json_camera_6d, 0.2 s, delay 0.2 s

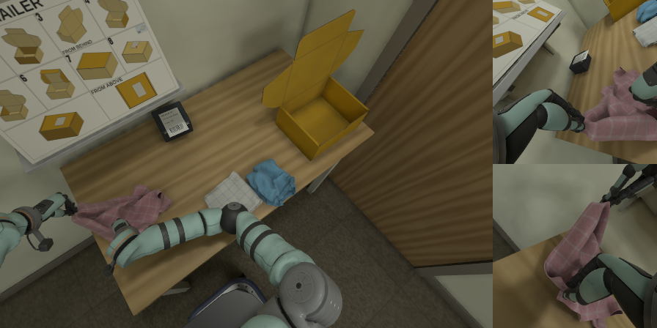R -372 221 813, -3 42 91, -66 -69 30, 0, tips 11 28 105, 16 40 105, 3 41 106. L -489 133 715, -3 42 91, -17 89 -42, 0, tips 12 -36 105, 19 -43 106, 3 -36 104. Base. Camera 897, 3 -42 -91
{"right": {"position": [-0.372, 0.221, 0.813], "rotation": [-0.753, 0.586, -0.299, -0.657, -0.694, 0.295], "gripper": 0.000, "thumb": [0.011, 0.028, 0.105], "index": [0.016, 0.040, 0.105], "middle": [0.003, 0.041, 0.106]}, "left": {"position": [-0.489, 0.133, 0.715], "rotation": [0.985, 0.166, -0.041, -0.168, 0.894, -0.415], "gripper": 0.000, "thumb": [0.012, -0.036, 0.105], "index": [0.019, -0.043, 0.106], "middle": [0.003, -0.036, 0.104]}, "base": [0.000, 0.000, 0.000]}

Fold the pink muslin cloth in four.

{"right": {"position": [-0.342, 0.198, 0.791], "rotation": [-0.671, 0.662, -0.333, -0.740, -0.621, 0.258], "gripper": 0.000, "thumb": [0.014, 0.046, 0.100], "index": [0.017, 0.031, 0.101], "middle": [0.004, 0.035, 0.102]}, "left": {"position": [-0.480, 0.142, 0.704], "rotation": [0.996, 0.089, -0.013, -0.086, 0.902, -0.423], "gripper": 0.000, "thumb": [0.014, -0.054, 0.099], "index": [0.017, -0.032, 0.101], "middle": [0.004, -0.033, 0.102]}, "base": [0.000, 0.000, 0.000]}
